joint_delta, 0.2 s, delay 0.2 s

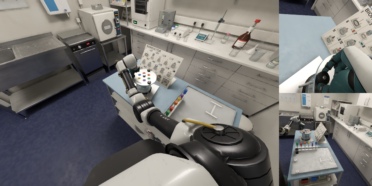R joints 45 -5 68 -24 -82 33, 645 -248 181, 0 0 -100, 83 -55 0, 11, tips 13 28 124, 16 65 126, 7 45 63, -10 43 56, -22 41 51. Torso joints 449. Base. Head -25 50. Camera 64 -35 688, 58 -27 -77, -42 -91 0

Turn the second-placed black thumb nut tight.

R500500502503500497489t512535484i506463482m500500500r500500499l501500501 E501500
